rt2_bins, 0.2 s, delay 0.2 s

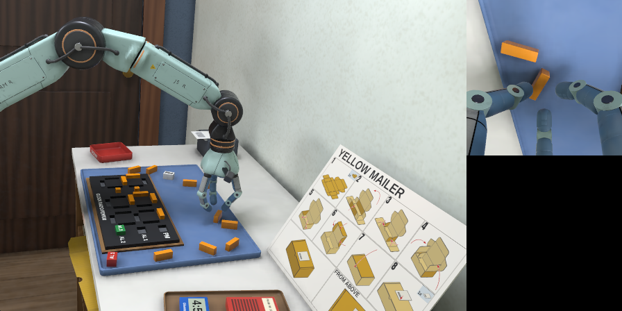R 599 -10 905, -1 1 -100, -91 41 1, 30, tips 0 -23 146, 20 11 146, -20 11 147. Base. Camera 417 -1121 1463, 18 92 -35, 98 -15 10

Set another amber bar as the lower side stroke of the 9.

0 128 128 128 128 128 128 201 128 128 128 128 128 128 128 128 128 128 128 128
